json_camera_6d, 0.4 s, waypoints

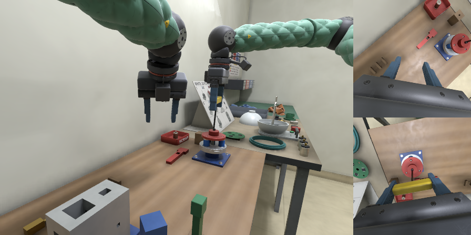R 135 -42 630, -4 98 21, -42 18 -89, 79. L -42 -1 494, -8 79 60, 99 1 13, 56. Camera 283, 4 -98 -22
{"right": {"position": [0.135, -0.042, 0.630], "rotation": [0.907, 0.128, -0.402, -0.420, 0.177, -0.890], "gripper": 0.079}, "left": {"position": [-0.042, -0.001, 0.494], "rotation": [-0.097, -0.610, 0.787, 0.992, 0.008, 0.128], "gripper": 0.056}}

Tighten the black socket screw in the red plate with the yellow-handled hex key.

{"right": {"position": [0.136, -0.036, 0.631], "rotation": [0.281, 0.213, -0.936, -0.959, 0.018, -0.284], "gripper": 0.069}, "left": {"position": [-0.042, -0.001, 0.494], "rotation": [-0.097, -0.610, 0.787, 0.992, 0.008, 0.128], "gripper": 0.056}}
